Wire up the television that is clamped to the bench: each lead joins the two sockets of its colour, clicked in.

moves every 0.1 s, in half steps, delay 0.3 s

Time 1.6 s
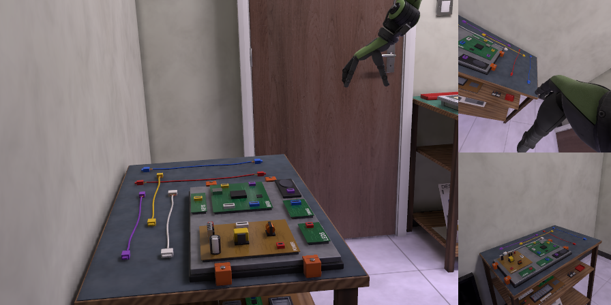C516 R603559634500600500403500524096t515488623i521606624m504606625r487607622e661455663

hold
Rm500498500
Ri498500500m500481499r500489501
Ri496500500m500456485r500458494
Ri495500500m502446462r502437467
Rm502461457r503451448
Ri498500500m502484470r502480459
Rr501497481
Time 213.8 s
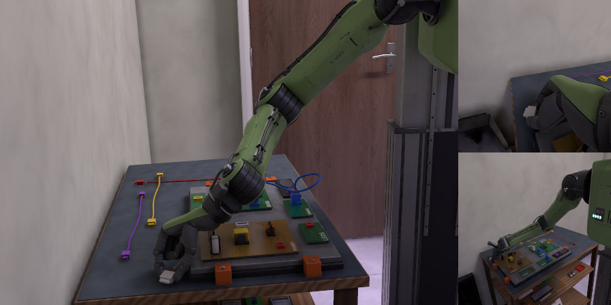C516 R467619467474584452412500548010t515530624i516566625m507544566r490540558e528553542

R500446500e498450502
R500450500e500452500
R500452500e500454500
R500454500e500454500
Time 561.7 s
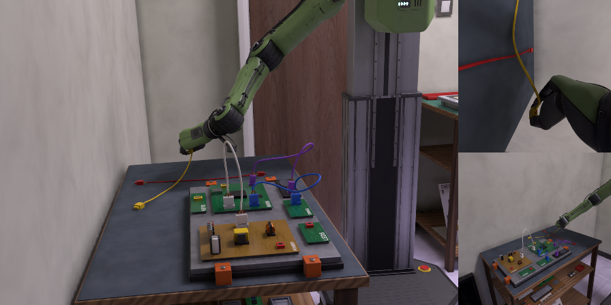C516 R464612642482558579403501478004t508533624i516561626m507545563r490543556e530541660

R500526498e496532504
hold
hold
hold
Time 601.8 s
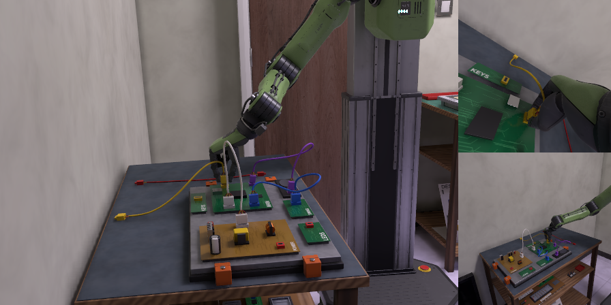C516 R492609573492600504401492514006t511530625i516557626m506545562r490543556e539550638

R500506500
hold
hold
R502502498
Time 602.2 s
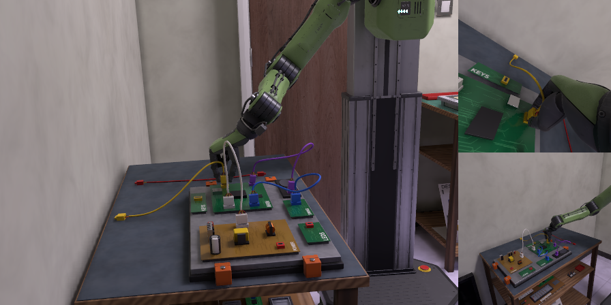C516 R492609573492600504401492514006t511530625i516557626m506545562r490543556e539550638

R502500498
R500498498
R500496500
hold
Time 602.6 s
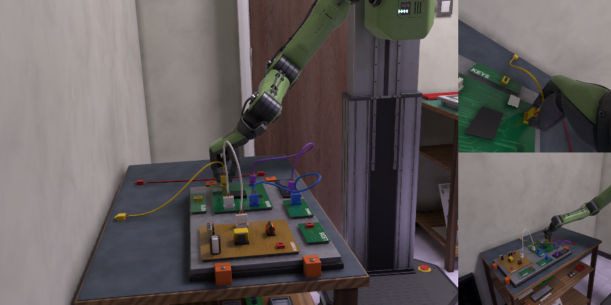C516 R492609573493600504401492514006t511530625i516557626m506545562r490543556e539550638

R500500500500500500500
hold
hold
R502500498
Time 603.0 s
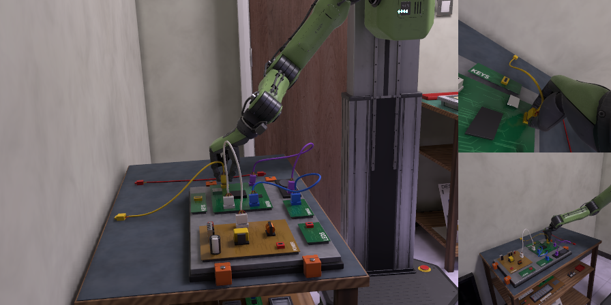C516 R492609573492600504401492514006t511530625i516557626m506545562r490543556e539550638

R504500500
hold
hold
hold
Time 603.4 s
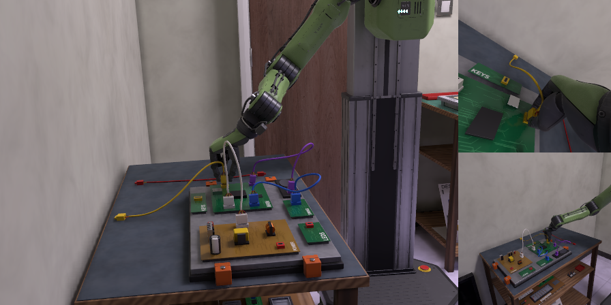C516 R492609573492600504401492514006t511530625i516557626m506545562r490543556e539550638

hold
R500502500t506523493i504477491
R498502500
R498504498
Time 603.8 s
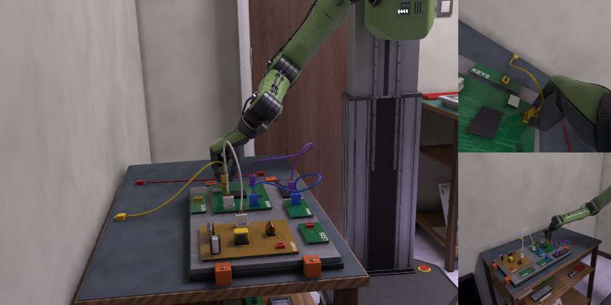C516 R492609573492600504401492514006t511530625i516557626m506545562r490543556e539550639

hold
R500504500498506500500
R500504500498508500500
R500504500500502500500
